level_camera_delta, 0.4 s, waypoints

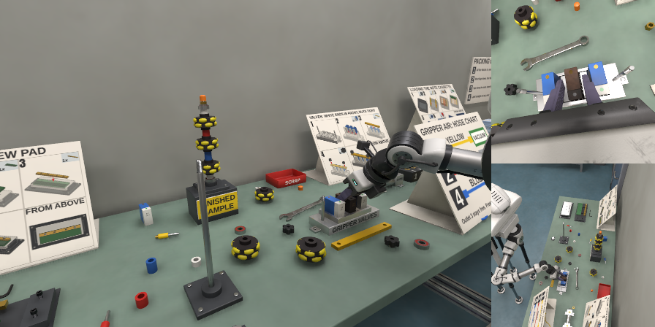R 271 315 699, -31 75 59, 88 0 47, 34. Base. Camera 1238, -1 28 96, 100 5 0

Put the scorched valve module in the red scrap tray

R500503500500500500466 B500500500
